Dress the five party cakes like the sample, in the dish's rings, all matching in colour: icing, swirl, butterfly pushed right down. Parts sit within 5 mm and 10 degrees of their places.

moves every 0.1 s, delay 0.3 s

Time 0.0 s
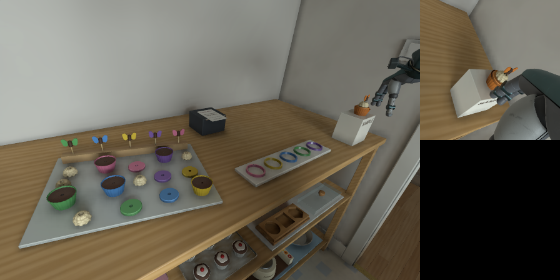C527 R648545422499600500530500595096t515488623i521606624m504606625e618483309

hold
B501500503
B503500511
B506500523
R499500501 B510500535
B513501545
R499500500 B516501555
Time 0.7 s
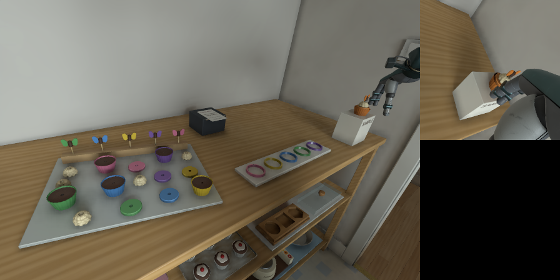C527 R643544424499600500527500596096t515488623i521606624m504606625e616483310

R499500499 B518501563
R499500500 B521501569
B522501575
B523502580
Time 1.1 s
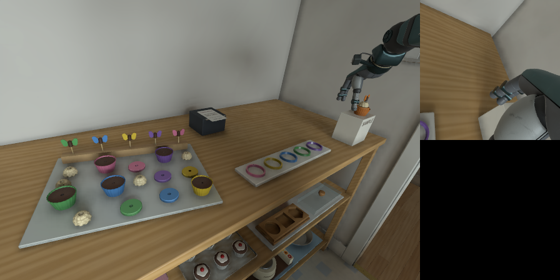C527 R615544433499600500512500599096t515488623i521606624m504606625e605482316

B523502583
R499499499 B524502582
R499500500 B524502580
B523502578
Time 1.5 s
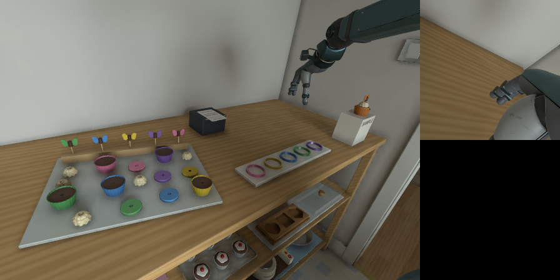C527 R571545438499600500489500599096t515488623i521606624m504606625e588483322

B521502573
B520501567
R501500500 B518501559
B515501552
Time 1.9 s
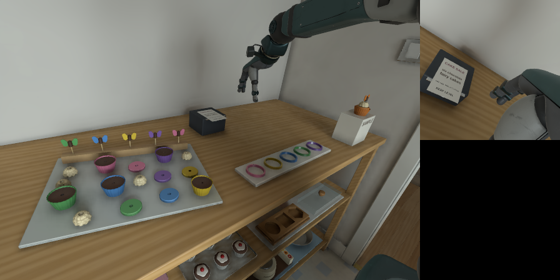C527 R527545433499600500467500594096t515488623i521606624m504606625e570483324

B512501543
R501499500 B509501531
B506500519
hold
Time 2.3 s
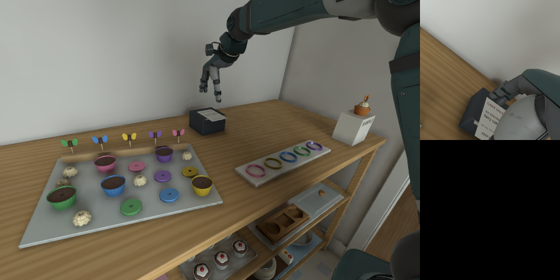C527 R498545424499600499453500588096t515488623i521606624m504606625e558483323

R501500500
R501500500
hold
hold
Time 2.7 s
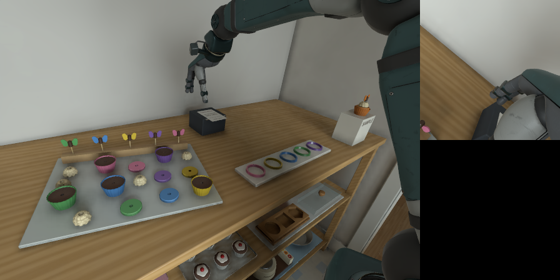C527 R493545422499600500450500587096t515488623i521606624m504606625e555483323

R500498500
R500494500e500494500
R500488500e500487500
R500481500e500481500
R500476500e500479500
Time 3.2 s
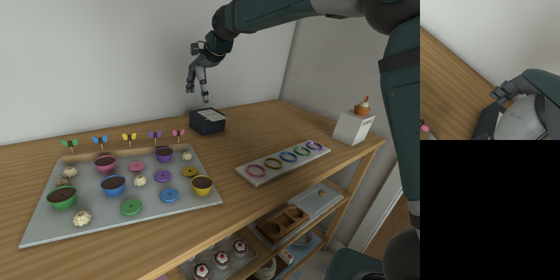C527 R493544422499600500450500587096t515488623i521606624m504606625e556482323

R500473500e500478500
R500475500e500478500
R500478500e500478500
R500479500e500478500
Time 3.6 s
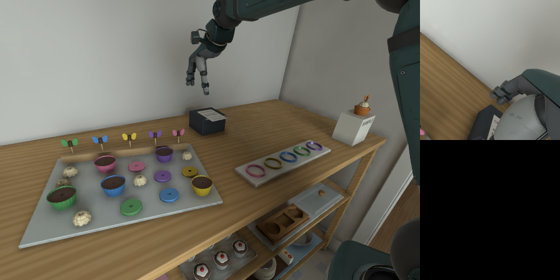C527 R493535422499600500450500587096t515488623i521606624m504606625e556473323

R500479500e500478500
R500478500e500478500
R500478500e500478500
R500479500e500478500
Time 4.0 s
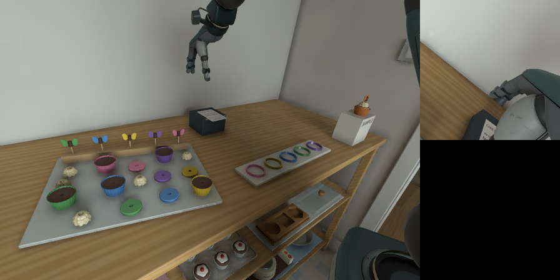C527 R493526422499600500450500587096t515488623i521606624m504606625e556464323

R500478500e500478500
R500479500e500478500
R500478500e500478500
R500480500e500478500
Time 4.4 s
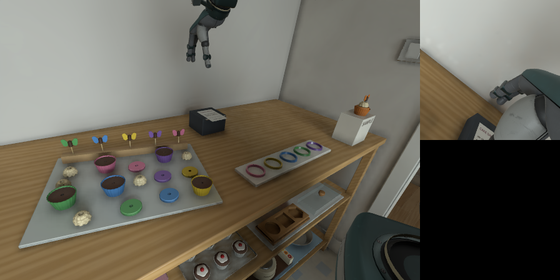C527 R493517422499600500450500587096t515488623i521606624m504606625e556455323

R500485500e500478500
R500492500e500486500
R500497500
hold
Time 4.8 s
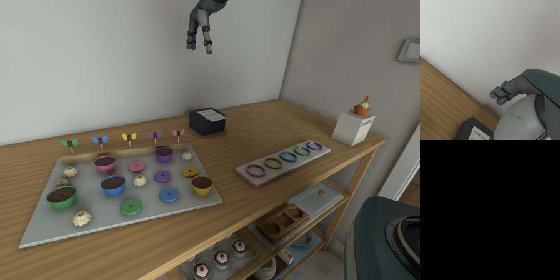C527 R493508422499600500450500587096t515488623i521606624m504606625e556446323

hold
hold
hold
Rm500499500
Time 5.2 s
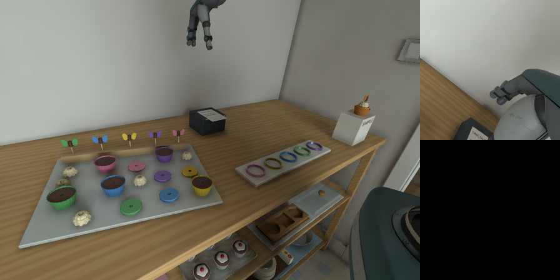C527 R493507422499600499450500587096t515488623i521606624m504606625e555445323

Ri498500500m500485500
Ri496500500m500453485
Ri495500500m501445465
Rm502458453
Ri498500500m502482464
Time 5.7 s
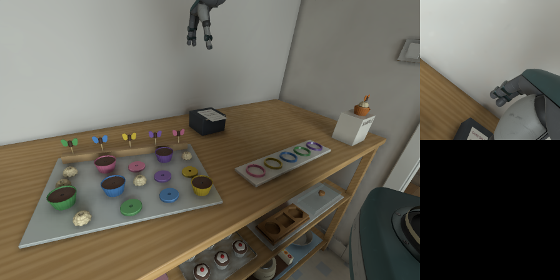C527 R493507422499600500450500587093t515488623i519606624m504586624e555444323

hold
hold
hold
R495503494500498500500t500511501i500489501
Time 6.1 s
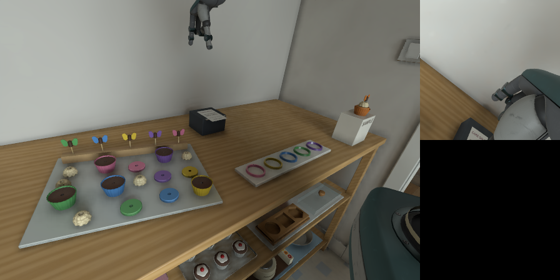C527 R493507422499600500450500587072t515488623i516605624m506544576e555444323

R488507486501496499500
R480511478501494499500t500507501
R474514472500493500500t500505500i500496500
R468517466500492500500t500507501i500492501m500500499
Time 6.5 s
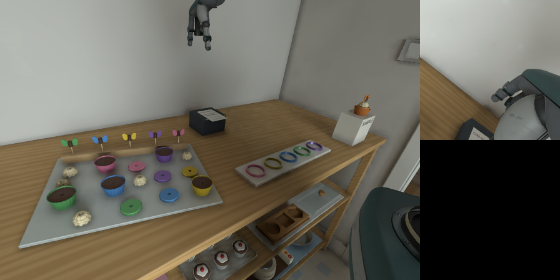C527 R491508420500600500448500585059t515496624i516596625m506544575e555444322

R465519462500491500500t500503500i499498500
R464520460500490500500
R463520461500490500500
R463520461500490500500
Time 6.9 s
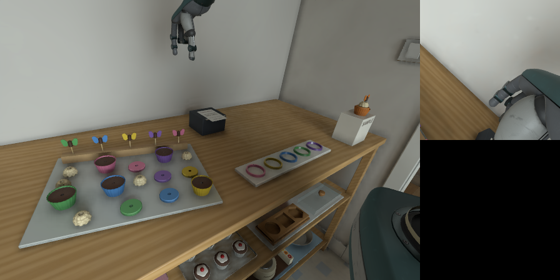C527 R479515406500600500438500579049t515503625i516589626m506544574e553443318

R462520460499490500500i500501500
R462520459499490500500
R463520459500490500500
R463520460500490501500
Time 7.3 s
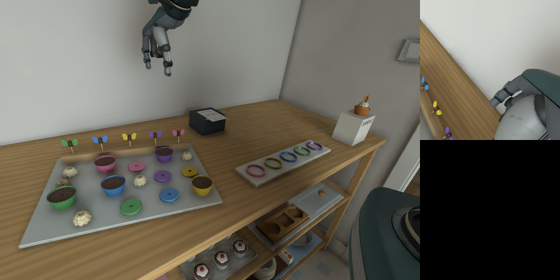C527 R464523391500600500427500569052t515501625i515592625m506544574e548444316

R463520460500490501500
R463520460500491500500
R463520459499491500500
R464522460500491500500
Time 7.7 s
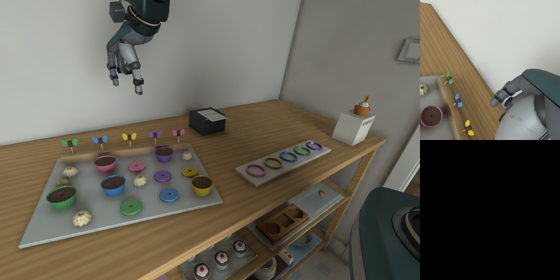C527 R449532375500600501418500557052t515501625i515592625m506544574e541446314

R465524461500491501500
R467529463500492501500
R470532466500493500500
R476535473500494500500
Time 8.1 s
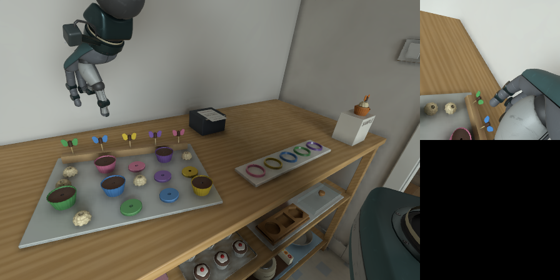C527 R434541359500600500411500546052t515501625i515592625m506544574e532451312

R483535481500496501500
R490530489500498501500
R496522494
R499512497
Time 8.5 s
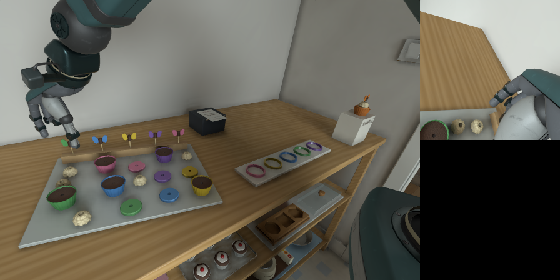C527 R424555348500600500408500538052t515501625i515592625m506544574e522458312

hold
R500500500
hold
hold
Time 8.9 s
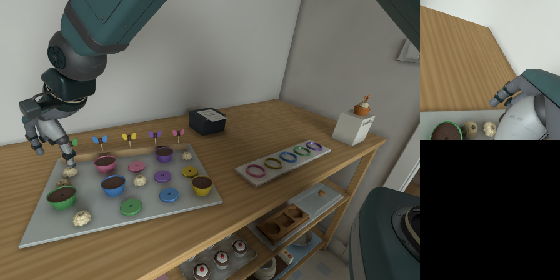C527 R423561347500600500407500537052t515501625i515592625m506544574e519460312

hold
R500508499
R499518497500499500500
R499527495
R499530494500499500500
R500527495500499500500
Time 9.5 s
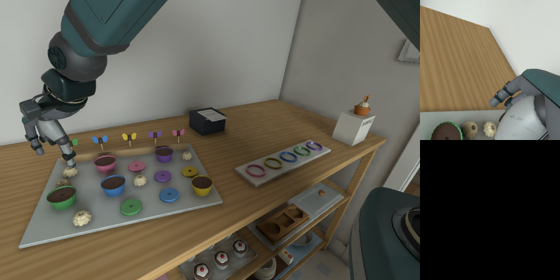C527 R423564346500600500407500537052t515501625i515592625m506544574e518462312

R499521496
R499511497
R500504499
hold
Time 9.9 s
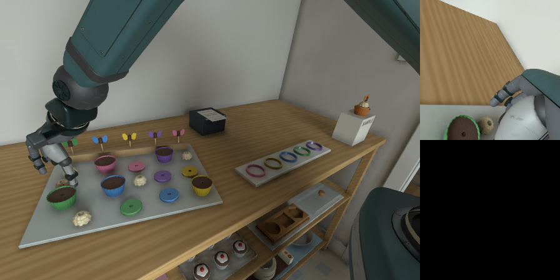C527 R422575344500600500407500536052t515501625i515592625m506544574e514466313

hold
R500506500
R500512499
R500516499
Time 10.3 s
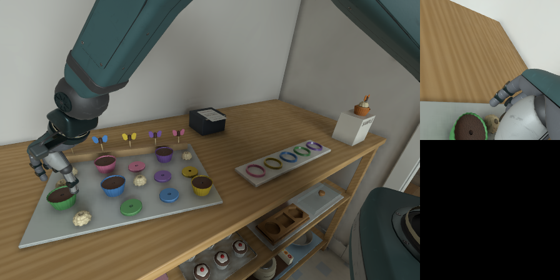C527 R422577344500600500407500536052t515501625i515592625m506544574e513467313

R500516500
R500513500
R500510500
R500505500
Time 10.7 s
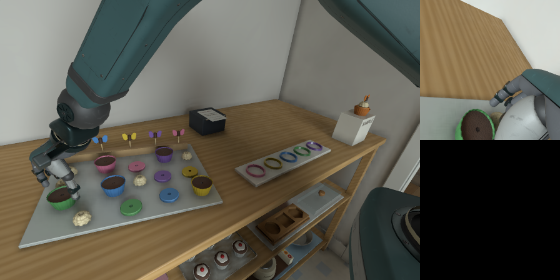C527 R422583344500600500407500536052t515501625i515592625m506544574e511470314

hold
hold
Rt500504500i500494500
hold
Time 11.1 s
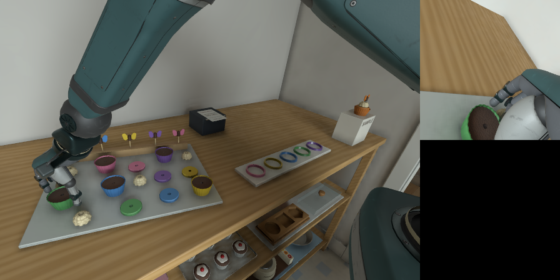C527 R422585344500600500407500536052t515501625i515592625m506544574e510472314

Rt500504500i500494500
Rt499504500i500494500
Rt500504500i500494500
Rt500504500i500494500
Rt500504500i500495500
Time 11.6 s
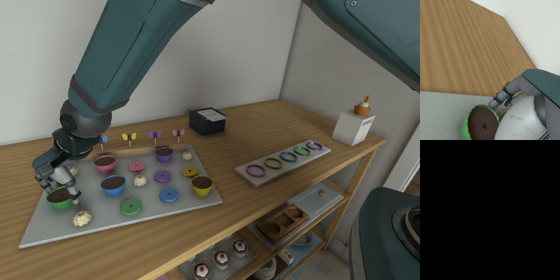C527 R422585344500600500407500536044t515506625i515585625m506544574e510472314

Rt500504500i500495500
Rt500504500i500495500
Rt500504500i500499500
Rt500502500i500497500
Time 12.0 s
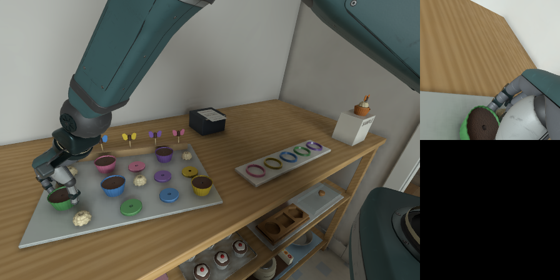C527 R422585344500600500407500536036t515510624i515578625m506544574e510472314

Rt501506500i501494500m500500497
R500499500t501505500
R500494500t501507499i501493499m500500497
R501487500t500508499i500493499m500500497
R505479502i500493499m500500497
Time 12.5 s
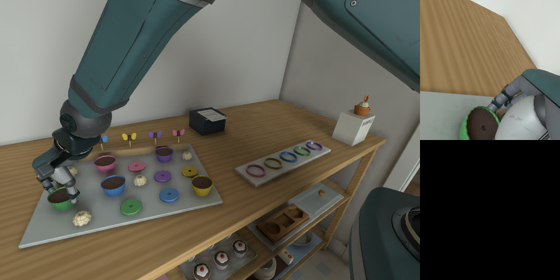C527 R422585344500600500407500536033t515512625i515576626m506544572e510472314

R511475505500501500500m500500497
R524479512500504500500i501493499m500500497
R538487518500506500500
R548494522500507500500m500500497
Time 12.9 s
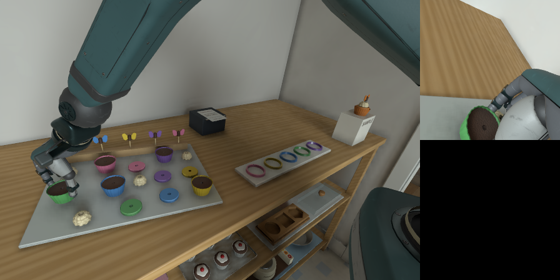C527 R424578345500600500407500536031t515513624i515575625m506544568e514466314

R551498523500508499500
R552500524500509499500
R552501525500509499500
R552500526500510499500
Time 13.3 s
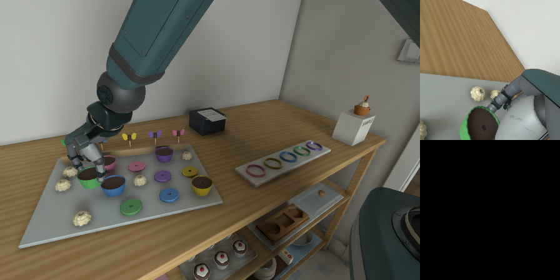C527 R442574353499600500411499545030t515514624i515574625m506544565e524458316

R552500526500510499500
R552500526500510500500
R552500526500511500500
R553500526500512499500
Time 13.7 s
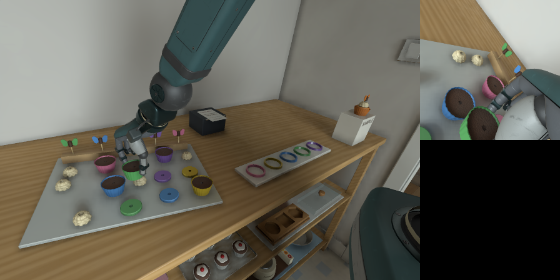C527 R463574362500600500418500557030t515514624i515574625m506544564e534452318

R554500526500512499500
R553500526500512499500
R553500526500513499500t501507500i501493500m500501500
R553500526500513499500
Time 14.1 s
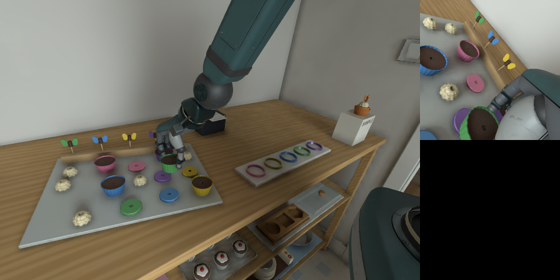C527 R485574372499600500429500570030t515514624i515574625m506544564e543448321

R554501526500514499500
R554500527501514500500
R555500527501514500500
R555500526500514499500
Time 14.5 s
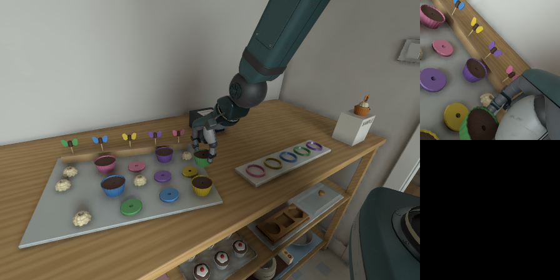C527 R506574381500600499443500582030t515514624i516573626m506545564e551446323

R555500526500514499500
R555500526500514499500
R555500526500515499500
R555500526500515500500
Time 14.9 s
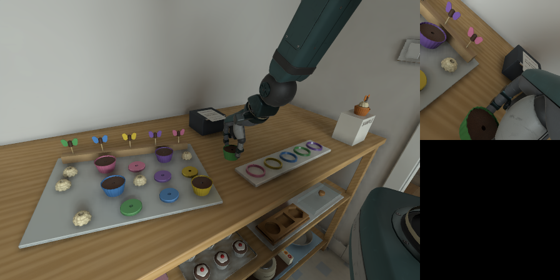C527 R527574391500600500461500592029t515515624i516573626m506545564e559445326

R555500526501514499500
R555500526501513499500
R556500525500513499500
R556499525500513499500
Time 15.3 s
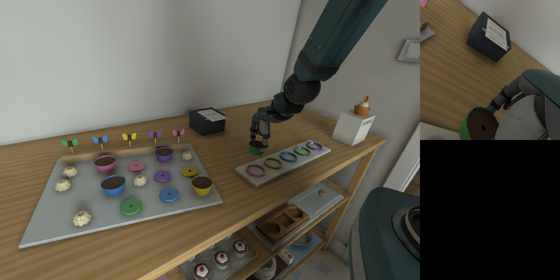C527 R548574401499600500481500598029t515515624i516573626m506545564e567446330

R556499525500513500500
R555500525500512500500
R554501525500512499500
R550503522500510499500
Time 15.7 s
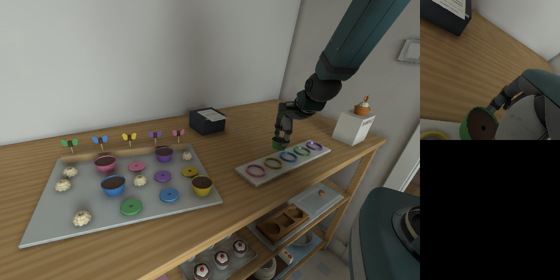C527 R570574411500600500499500600029t515515624i516573626m506545564e575448334

R543505518501508499500
R529510512501505499500
R515514506
R506510502500501500500
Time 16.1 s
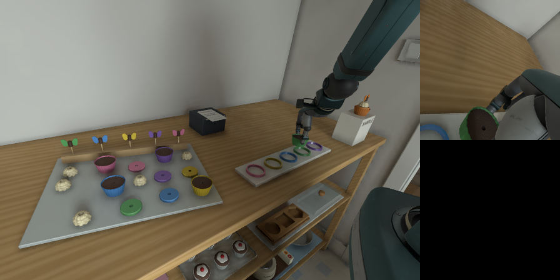C527 R589575420500600500514500599029t515515624i516573626m506545564e582451339

hold
R501500500
hold
R500501500
